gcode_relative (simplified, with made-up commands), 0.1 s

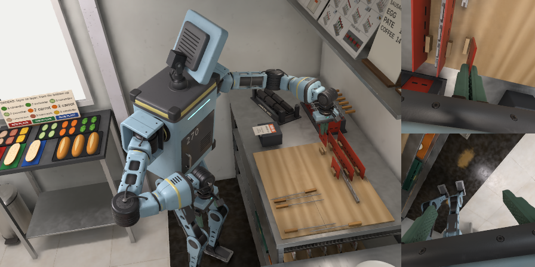R 298 -269 133, 0 0 -100, 0 -100 0, 110. L 521 439 139, -1 1 -100, -74 -67 0, 2. Base. Camera 965 -1051 1337, -51 61 -61, 82 56 -12

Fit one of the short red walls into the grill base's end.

T2 G91 G1 X-14.7 Y9.8 Z15.3 A0.1 B0.1 C3.7 S0.4
